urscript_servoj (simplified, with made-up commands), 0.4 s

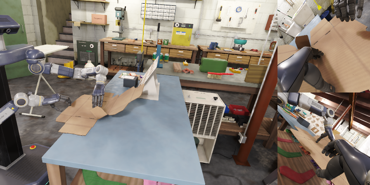R joints 51 28 -80 126 32 -50 4, 430 26 26, 41 46 -78, 54 57 62, 50, tips 15 14 124, 21 79 125, 4 79 125, -12 80 122, -28 82 109. L joints 34 77 -62 63 94 -83 -55, 591 150 15, 7 -1 -100, -21 98 -2, 96, tips 15 11 123, 21 -106 124, 4 -106 125, -13 -107 122, -28 -104 102. Torso joints 396. Base. Camera 1120 -826 575, -23 90 -38, 96 28 7
right: servoj([0.8951, 0.4882, -1.4005, 2.1998, 0.5515, -0.8786, 0.0624])
right: rq_move(123)
right: set_thumb([0.015, 0.014, 0.124])
right: set_index([0.021, 0.079, 0.125])
right: set_middle([0.004, 0.079, 0.125])
right: set_ring([-0.012, 0.080, 0.122])
right: set_little([-0.028, 0.082, 0.109])
left: servoj([0.5946, 1.3480, -1.0847, 1.0950, 1.6479, -1.4404, -0.9606])
left: rq_move(0)
left: set_thumb([0.015, 0.011, 0.123])
left: set_index([0.021, -0.106, 0.124])
left: set_middle([0.004, -0.106, 0.125])
left: set_ring([-0.013, -0.107, 0.122])
left: set_little([-0.028, -0.104, 0.102])
set_torso([0.396])
set_base([0.000, 0.000, 0.0000])

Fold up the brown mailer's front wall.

right: servoj([0.9440, 0.4573, -1.4804, 2.0668, 0.6434, -0.6676, -0.1094])
right: rq_move(121)
left: servoj([0.5933, 1.3263, -1.0931, 1.0831, 1.6436, -1.4314, -0.9793])
left: set_thumb([0.016, 0.008, 0.123])
left: set_middle([0.005, -0.108, 0.125])
